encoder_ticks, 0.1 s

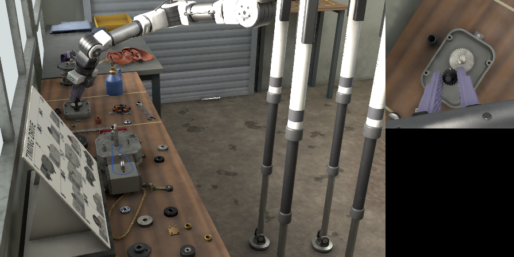R joints 47 81 -100 88 -124 74 79, 872 -74 73, 37 -22 -90, -51 -86 0, 22. Torso joints 635. Base. Camera 491 1485 690, -3 -90 -43, -100 3 0
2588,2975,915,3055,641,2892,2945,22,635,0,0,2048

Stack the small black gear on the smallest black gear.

2584,2959,902,3044,624,2877,2949,1,635,0,0,2048
